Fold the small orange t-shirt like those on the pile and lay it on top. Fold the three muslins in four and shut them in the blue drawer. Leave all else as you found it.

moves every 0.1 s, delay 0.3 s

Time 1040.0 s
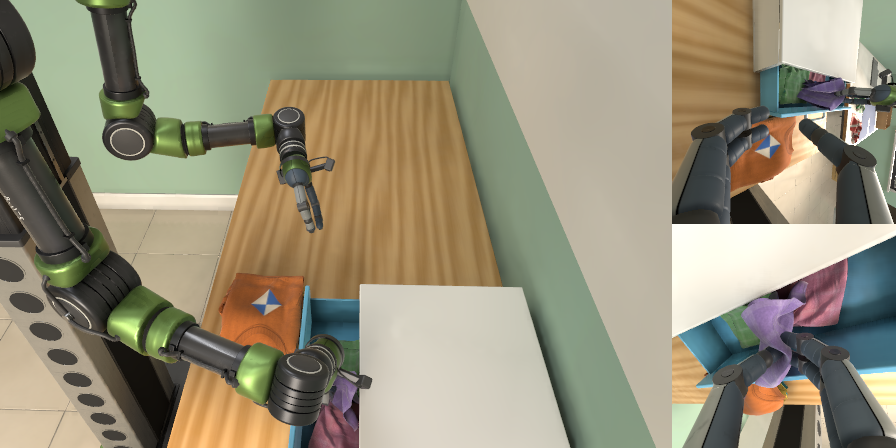C542 R496711371504597526467526409000t500493646i512504647m488505647e409651375 L488689453526573437490438423032t500525646i512476647m488476647e390650487

R499481522496499500500
R499482522495499500500
R499482523495499500500
R500483523495499499500
R500483524496499499500
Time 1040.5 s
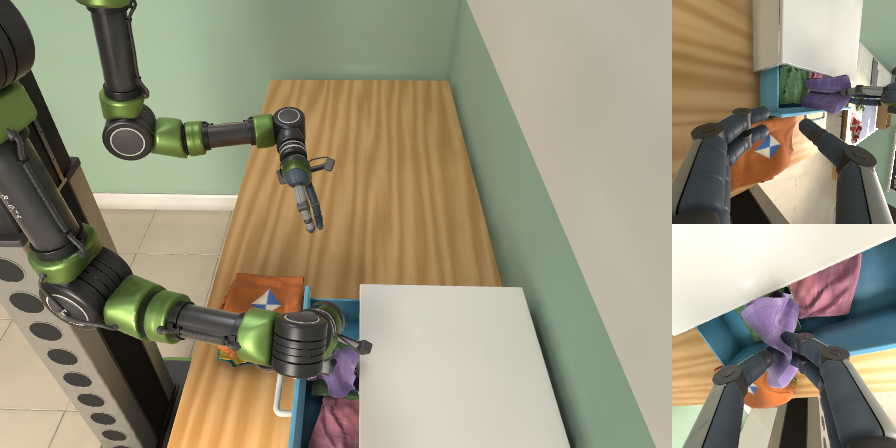C542 R496703380504598520467520408000t500493646i512504647m488505647e406651377 L488689453526573437490438423032t500525646i512476647m488476647e390650487

R500484524496498500500
R499484524497498500500
R499486522497498500500
R499488520497498500500
R500491515
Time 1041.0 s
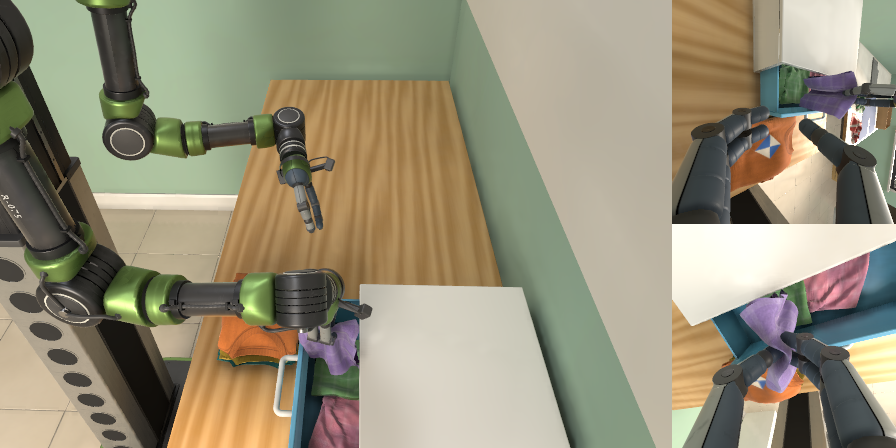C542 R496697389504599514469515406000t500493646i512504647m488505647e404651378 L488689453526573437490438423032t500525646i512476647m488476647e390650487

R500493511
hold
hold
hold
hold
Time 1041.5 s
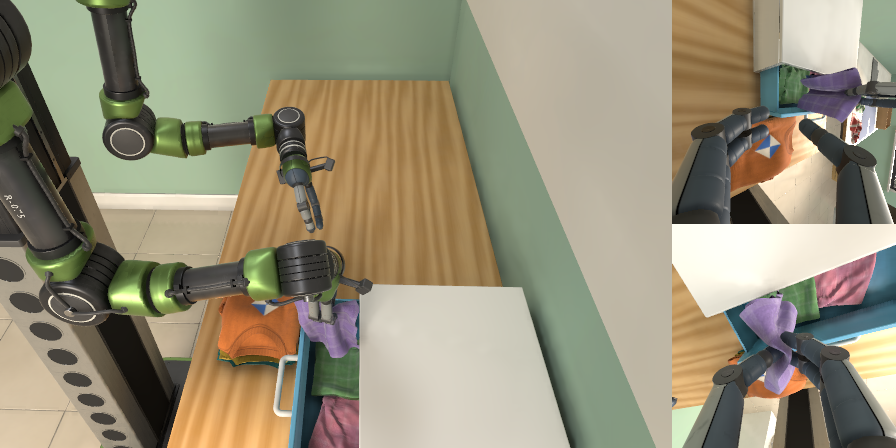C542 R497692396503599510471511405000t500493646i512504647m488505647e404651379 L488689453526573437490437423032t500525646i512476647m488476647e390650487

R499499500499500499500
hold
hold
R499500500500500500500
hold
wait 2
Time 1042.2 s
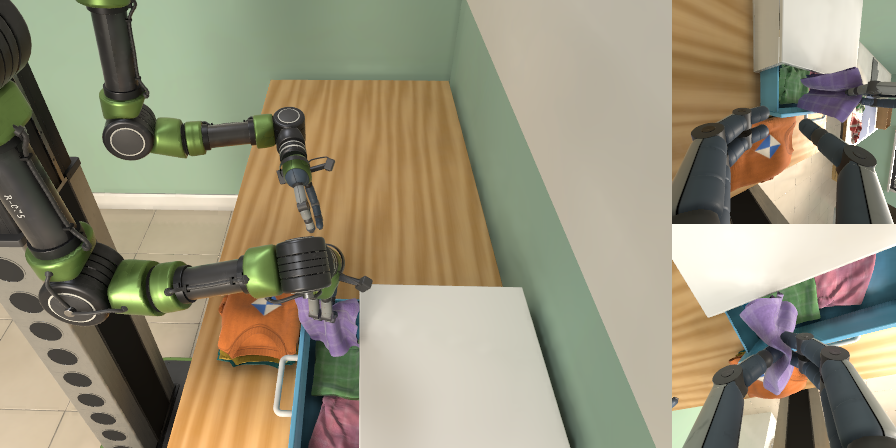C542 R497692397504599509471510405000t500493646i512504647m488505647e404651379 L488689453526573437490437423032t500525646i512476647m488476647e390650487

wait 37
R499500501501501500500
R499502502502502500500
R500505503503504501500
R500507503505506501500
R501509503507509501500
R500512502509510501500
R500513500510510501500
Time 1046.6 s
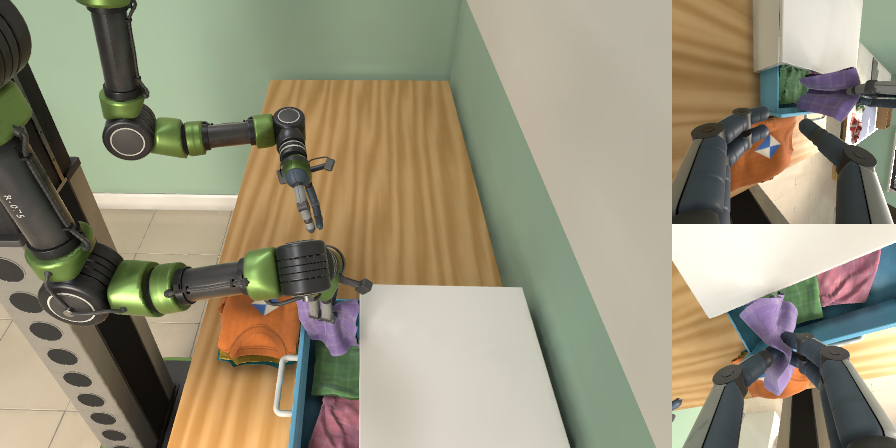C542 R497693397504599512469512406000t500493646i512504647m488505647e404651379 L488689453526573437490437423032t500525646i512476647m488476647e390650487

R500514496511509500500
R499514491511506500500
R499513485511504499500
R498512482510503499500
R498512480510503499500
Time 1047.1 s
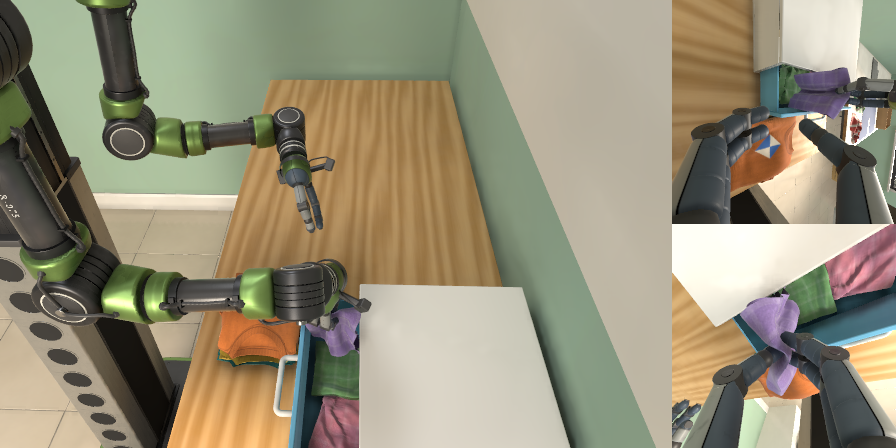C542 R497698398505597524456524413000t500493646i512504647m488505647e402651379 L488689453526573437490437423032t500525646i512476647m488476647e390650487

R498513480509502499500
R498513480508501499500
R498514481508501499500
R497514482507501499500
R497513483507501499500
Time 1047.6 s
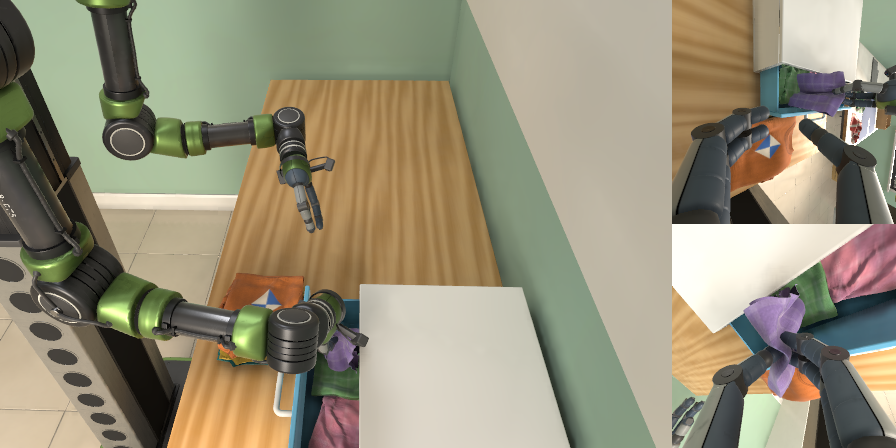C542 R497704390507592538453537420000t500493646i512504647m488505647e402651379 L488689453526573437490437423032t500525646i512476647m488476647e390650487

R497511486506501499500
R498508489504500499500
R499506493503500499500
R499503496
hold
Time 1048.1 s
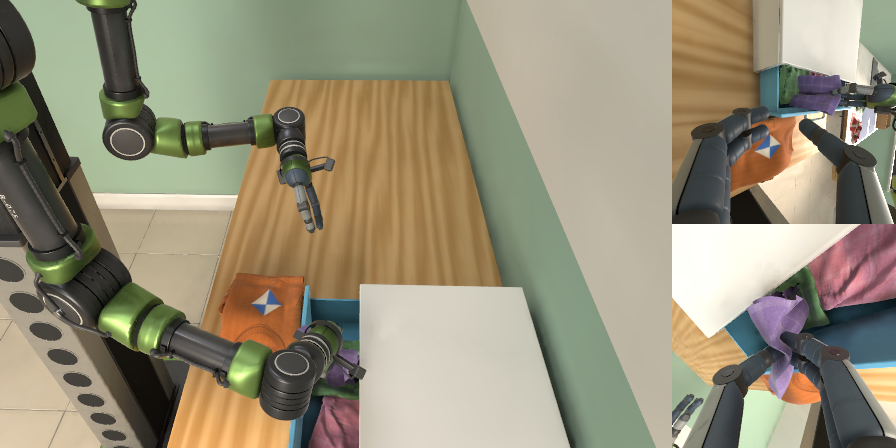C542 R496709384509588548453546425000t500493646i512504647m488505647e405651377 L488689453526573437490438423032t500525646i512476647m488476647e390650487

hold
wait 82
R499499498
R499499495501500499500
R499499491503499499500
R499499487504499498500
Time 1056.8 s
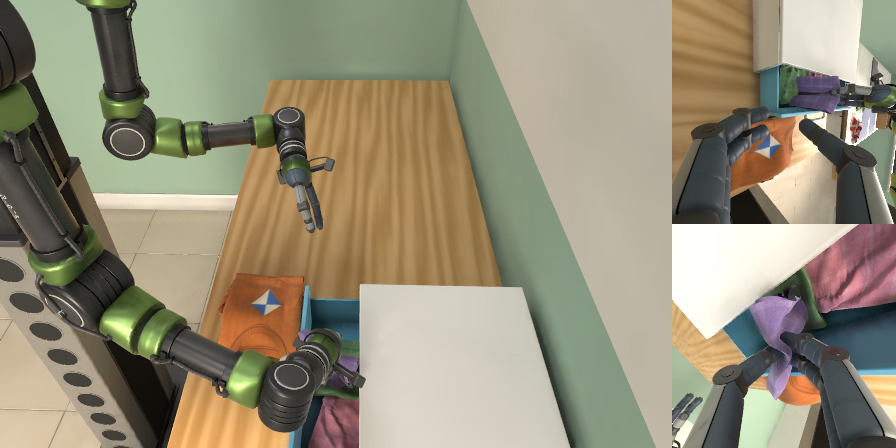C542 R496710382509587549453548425000t500493646i512504647m488505647e406651376 L488689453526573437490438423032t500525646i512476647m488476647e390650487

R499499483505498498500
R499500482505498498500
R499501481505498498500
R499502481504499497500
R499503482503499497500
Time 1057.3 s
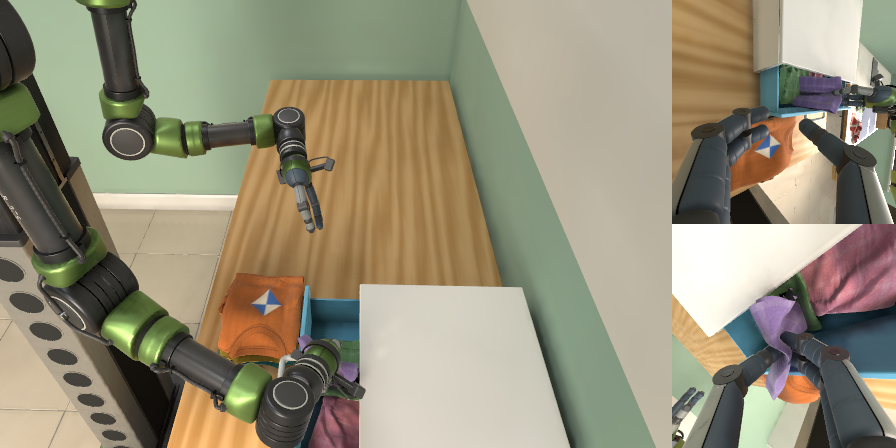C542 R496710378511584553455552427000t500493646i512504647m488505647e408651375 L488689453526573437490438423032t500525646i512476647m488476647e390650487

R498504484503499497500
R499504487
R499503491502499499500
hold
R499500498
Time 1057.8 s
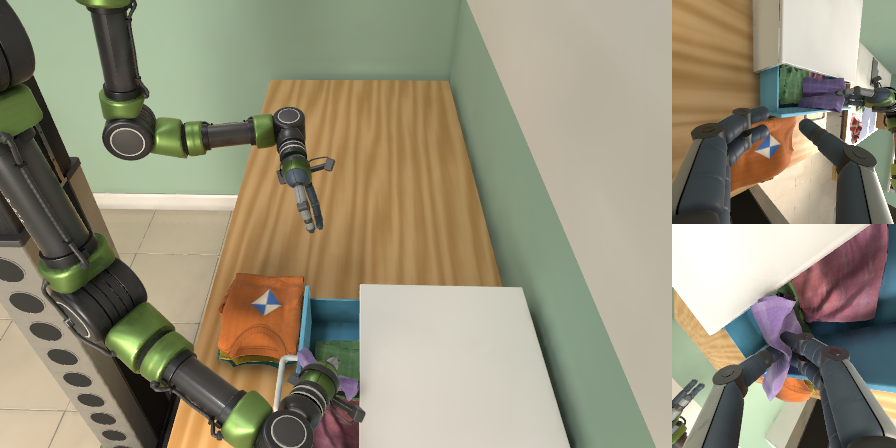C542 R496712370513580558459558430000t500493646i512504647m488505647e413650371 L488689453526573437490438423032t500525646i512476647m488476647e390650487

hold
hold
hold
hold
hold
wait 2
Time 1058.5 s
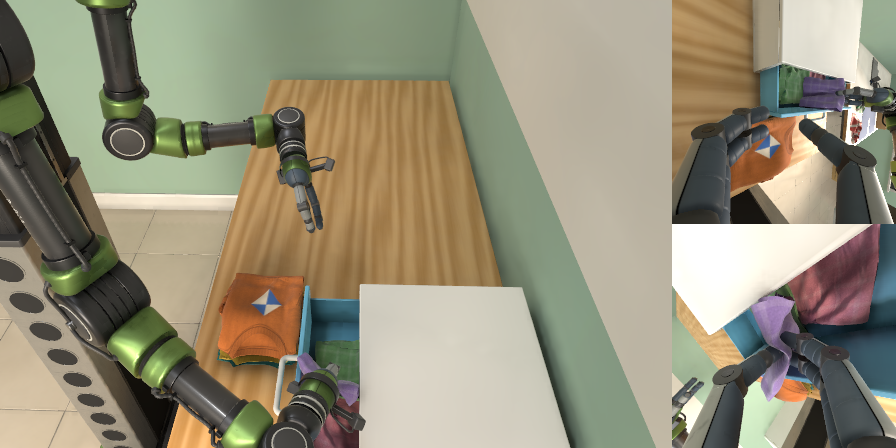C542 R496712368513579559460559430000t500493646i512504647m488505647e415649369 L488689453526573437490438423032t500525646i512476647m488476647e390650487

hold
hold
hold
hold
hold
hold
R500499500500500499500
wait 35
R499501499
R499503497499500500500
R499507494498500499500
R499511492497500499500
R499514490496499499500
R499516489495499499500
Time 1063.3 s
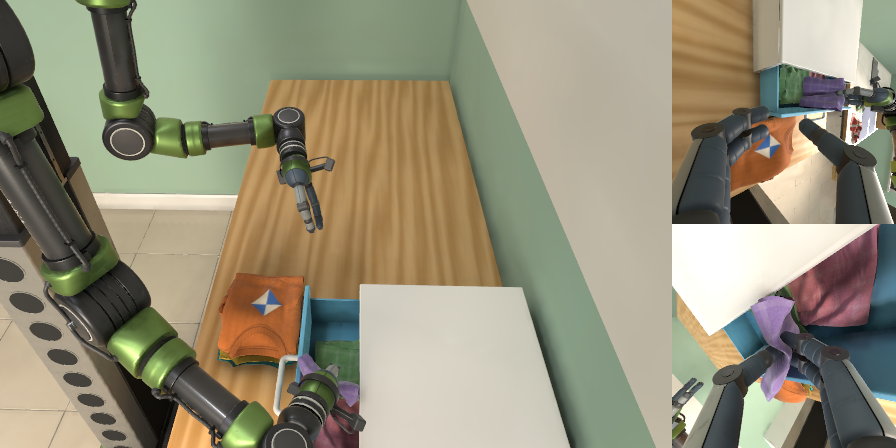C542 R496713368513579559460559430000t500493646i512504647m488505647e415649369 L488689453526573437490438423032t500525646i512476647m488476647e390650487

R500516490494498497500
R500517491493498496500
R500517492492498496500
R499516493492498497500
R499513495494499497500
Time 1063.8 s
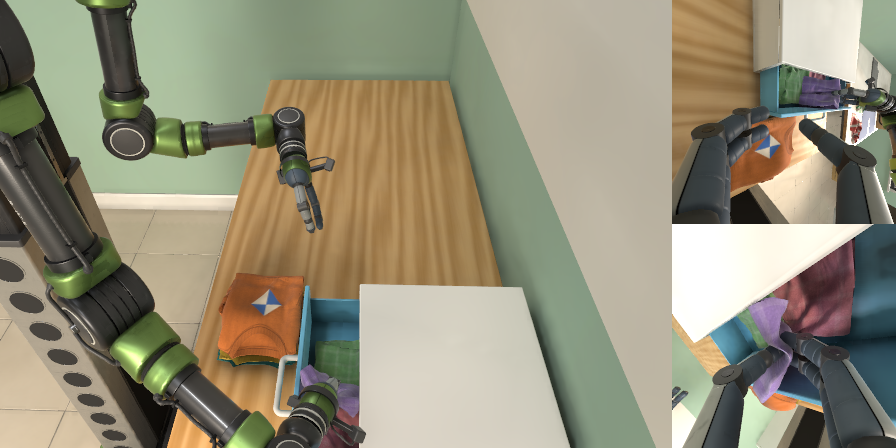C542 R496719364514582555462556426000t500493646i512504647m488505647e417649367 L488689453526573437490438423032t500525646i512476647m488476647e390650487

R499509497495499498500
R499505499
hold
hold
hold
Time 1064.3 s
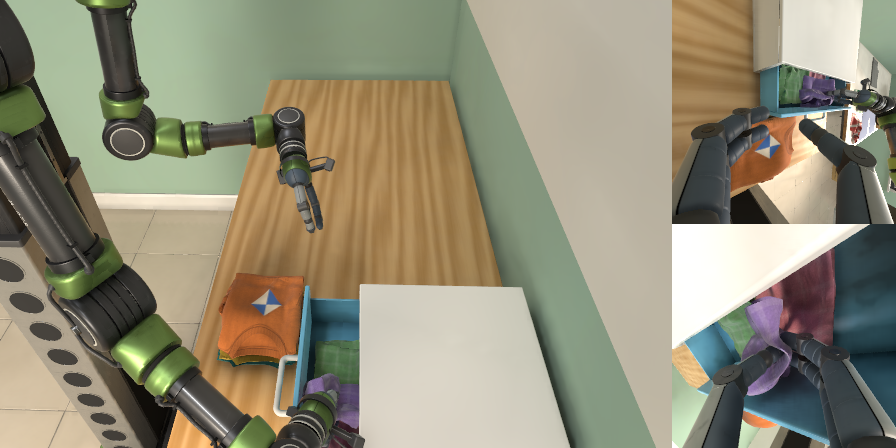C542 R496725361517586547466550420000t500493646i512504647m488505647e418648366 L488689453526573437490438423032t500525646i512476647m488476647e390650487

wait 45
R501499500500499499500
R503499499500498497500
R506499498499496495500
R508499496499495493500
R509499495499494491500
R509499495499494490500
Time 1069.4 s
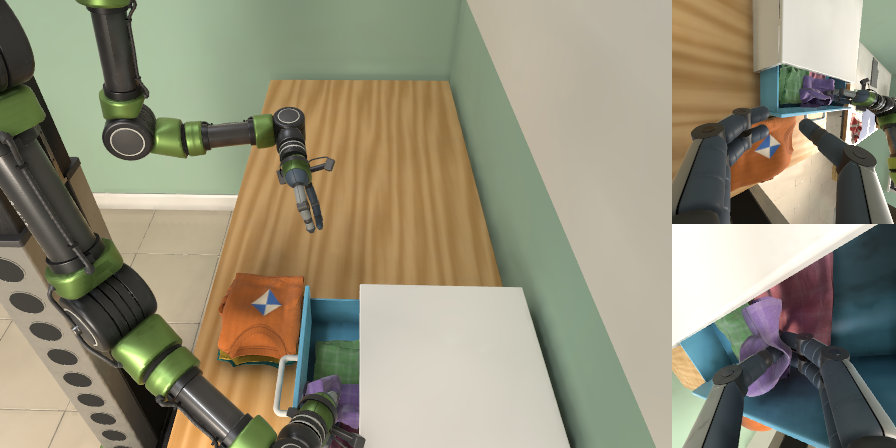C542 R497726361517587546468549419000t500493646i512504647m488505647e418648366 L488689453526573437490438423032t500525646i512476647m488476647e390650487

R509499495498494490500
R509499495498493490500
R508498496498493490500
R507497496498494491500
R505497497498495492500
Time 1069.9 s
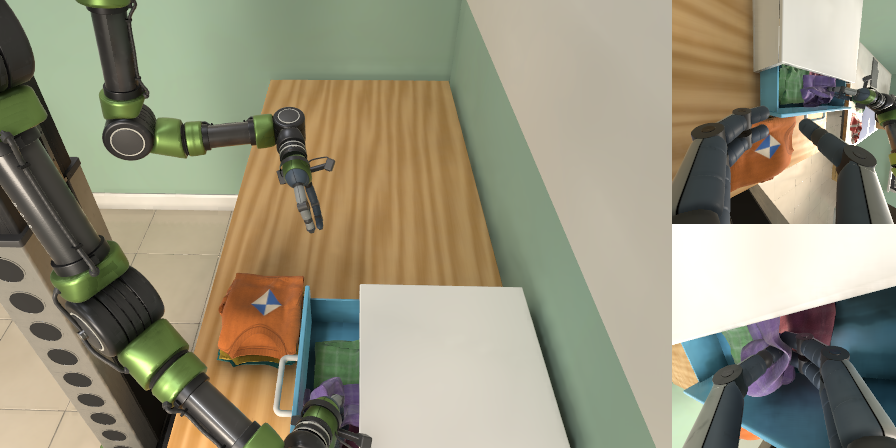C542 R501726359524585547481551416000t500493646i512504647m488505647e422647363 L488689453526573437490438423032t500525646i512476647m488476647e390650487

R503498498
R502499499499498497500
hold
R500499500
hold
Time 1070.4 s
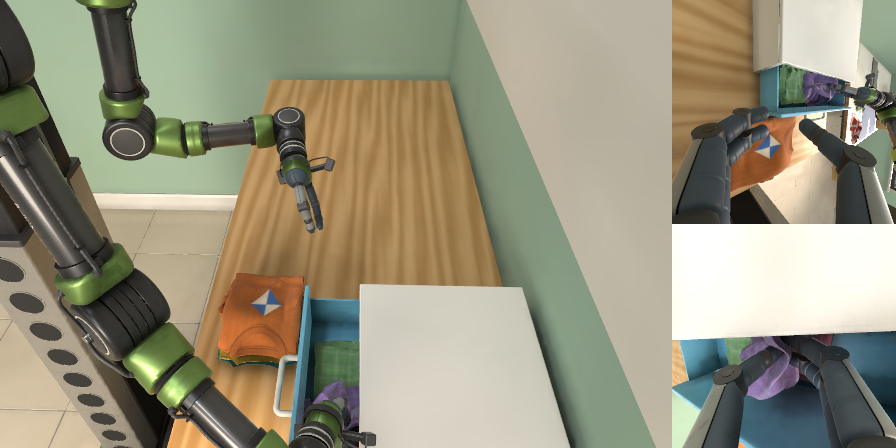C542 R504725357531583546494550414000t500493646i512504647m488505647e425646361 L488689453526573437490438423032t500525646i512476647m488476647e390650487

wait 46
R497499500500500501500
R495499501500501502500
R492499501499502505500
R489499502498503508500
R487498504498504510500
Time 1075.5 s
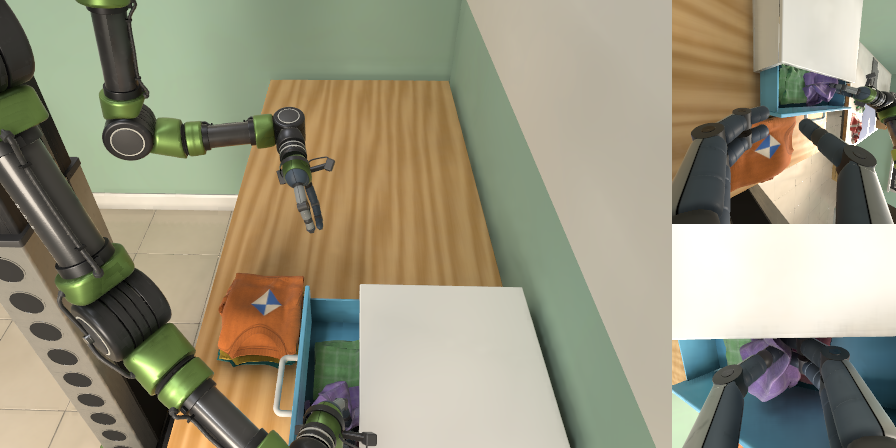C542 R504725357531583546494550414000t500493646i512504647m488505647e425646360 L488689453526573437490438423032t500525646i512476647m488476647e390650487

R486498506497505512500
R487497508497506513500
R489495511497506513500
R492489514497506511500
R494482517496505509500
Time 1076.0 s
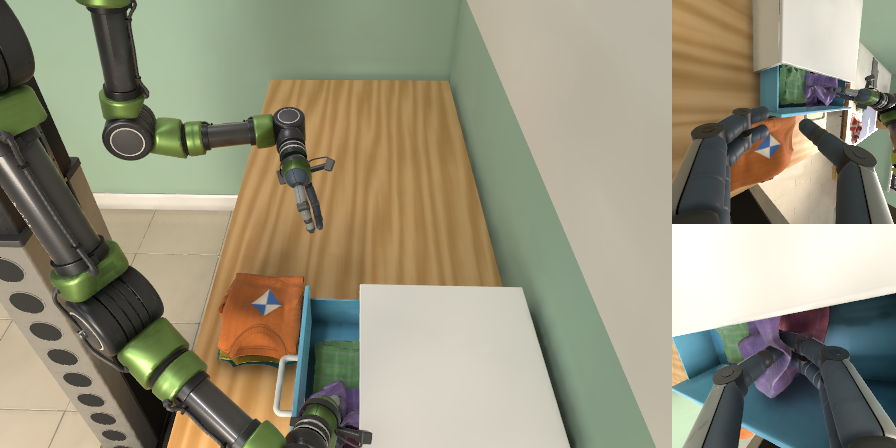C542 R500725358522588543484546413000t500493646i512504647m488505647e422647364 L488689453526573437490438423032t500525646i512476647m488476647e390650487

R496478518496504507500
R496476518496503506500
R496476519496502504500
R497477520496501503500
R499478521496500502500
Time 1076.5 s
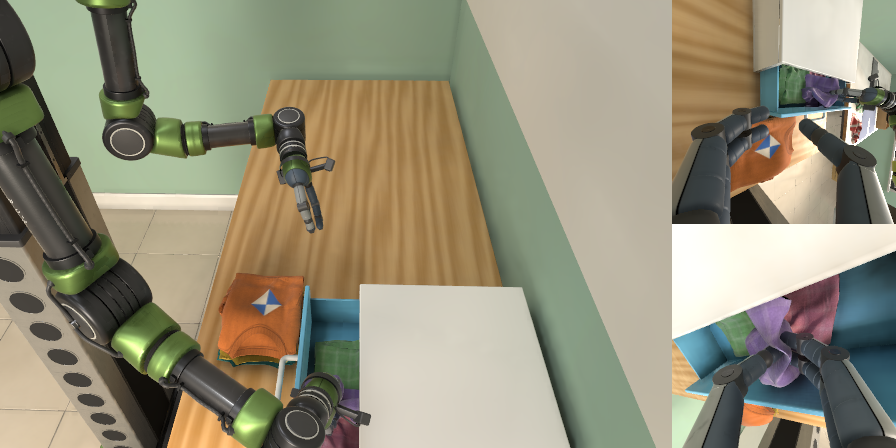C542 R497719364512592536471538412000t500493646i512504647m488505647e415649370 L488689453526573437490438423032t500525646i512476647m488476647e390650487

R500478522495500501500
R500479522495500501500
R500479523495499501500
R500480523495499500500
R500480523495499500500
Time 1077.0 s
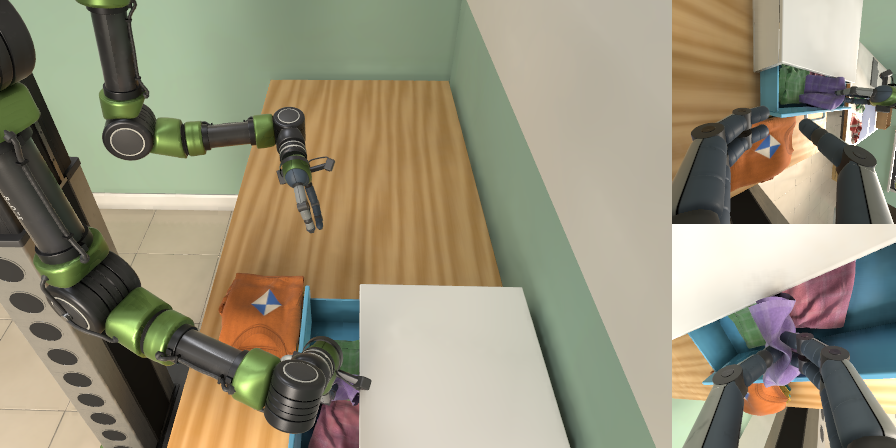C542 R497710372508595530468531410000t500493646i512504647m488505647e409651375 L488689453526573437490438423032t500525646i512476647m488476647e390650487

R500481524495499499500
R500481524495499500500
R501482525495498500500
R501483525495498500500
R500485526496499499500
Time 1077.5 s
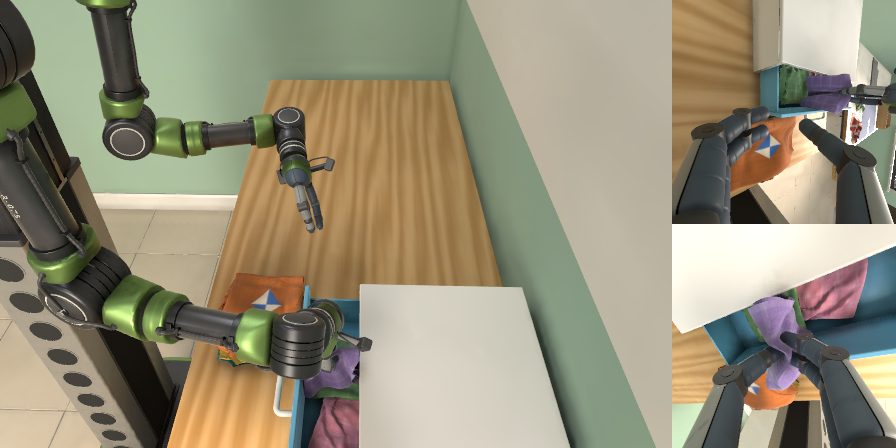C542 R497702381507597522470524408000t500493646i512504647m488505647e405651377 L488689453526573437490438423032t500525646i512476647m488476647e390650487

R500488527
R500490528
R500491528500500499500
R500493527500500498500
R500495524
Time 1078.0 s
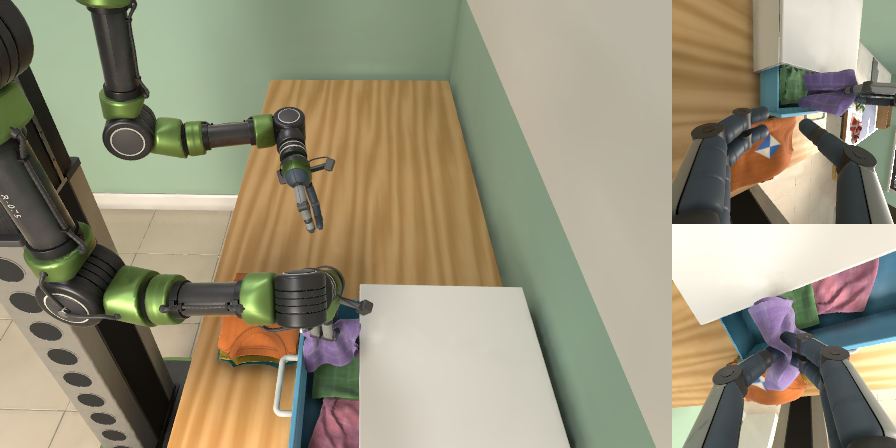C542 R498696392507598516471518406000t500493646i512504647m488505647e403651379 L488689453526573437490438423032t500525646i512476647m488476647e390650487

R500496518
R500497512
hold
R499499503
hold
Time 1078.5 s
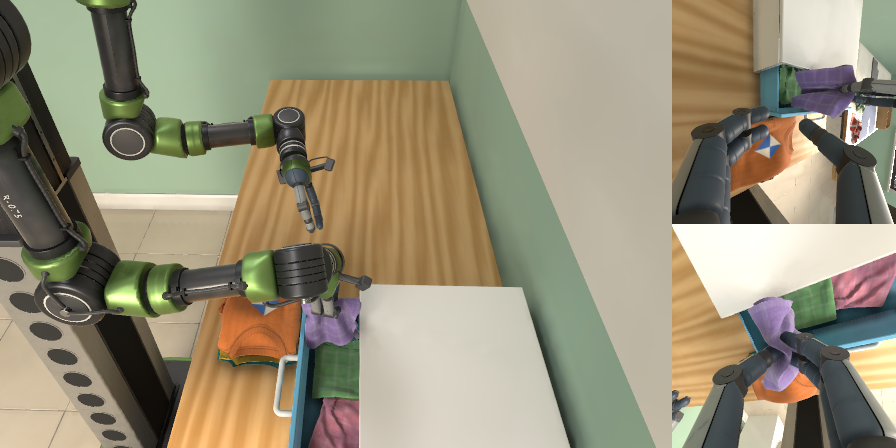C542 R498694402509598516471518406000t500493646i512504647m488505647e402651379 L488689453526573437490437423032t500525646i512476647m488476647e390650487

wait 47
R500500500501500499500
R500502500502499499500
R501504499504499498500
R501506498506498497500
R502508497508497496500
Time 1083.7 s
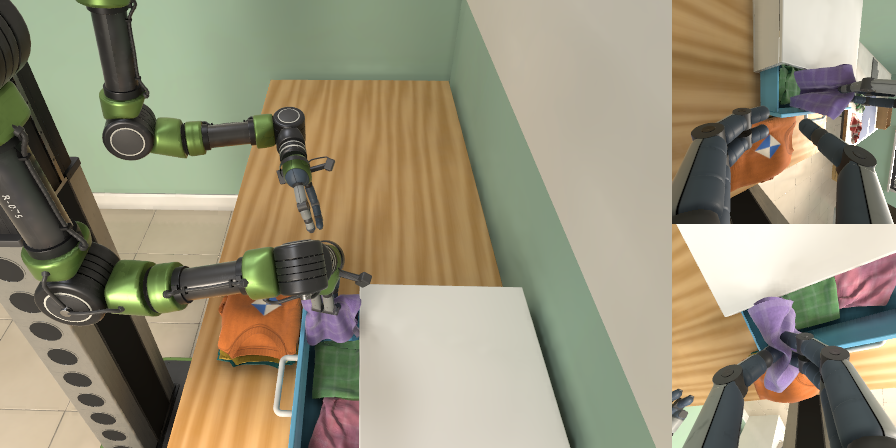C542 R498694403509598516471519406000t500493646i512504647m488505647e402651379 L488689453526573437490437423032t500525646i512476647m488476647e390650487

R502510496510496496500
R501512493510496496500
R501513491510497496500
R501513487510498497500
R501513485509499497500
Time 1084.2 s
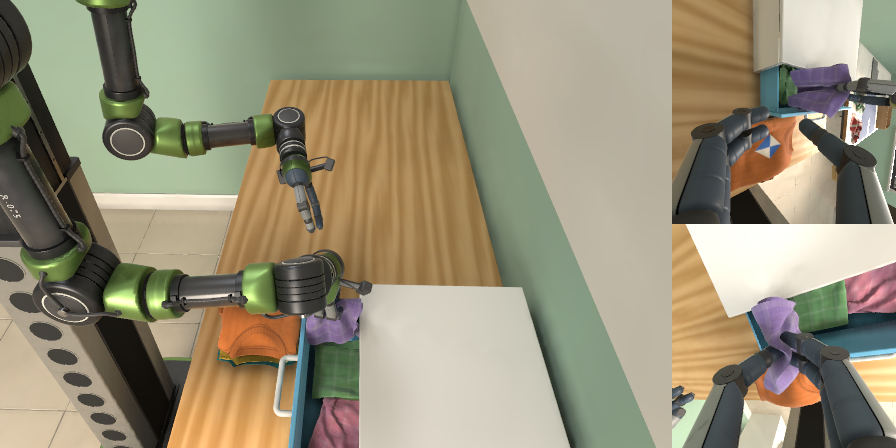C542 R499696402513596525475528407000t500493646i512504647m488505647e402651379 L488689453526573437490437423032t500525646i512476647m488476647e390650487

R500511483508499497500
R500510482507499498500
R499508481507499498500
R499507480507500499500
R499506480507500499500
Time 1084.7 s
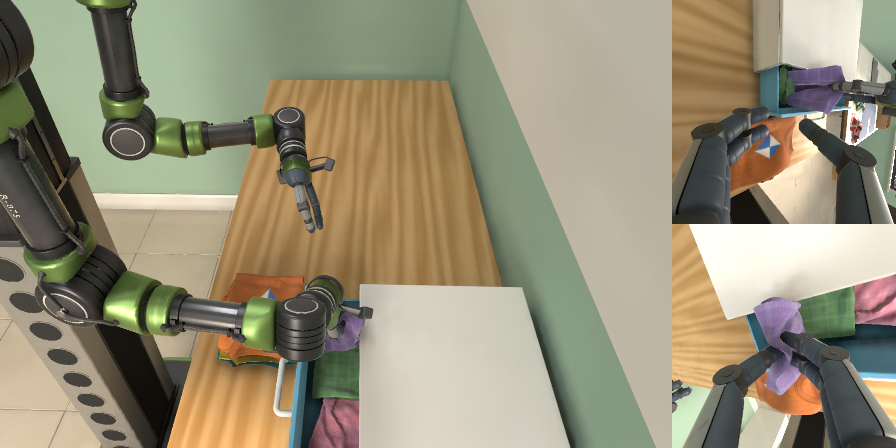C542 R500702397516591539480542411000t500493646i512504647m488505647e404651378 L488689453526573437490437423032t500525646i512476647m488476647e390650487

R499506480507501499500
R499506480506500500500
R499507480506500500500
R499507480505500500500
R499507481504500500500
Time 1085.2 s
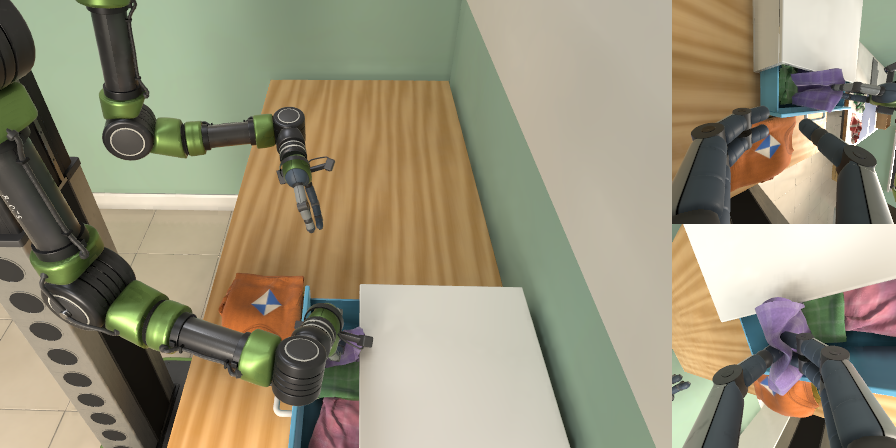C542 R500705389518586548481551416000t500493646i512504647m488505647e407651377 L488689453526573437490438423032t500525646i512476647m488476647e390650487

R499507482504500500500
R499506485503500500500
R498505489503500500500
R499503492
hold
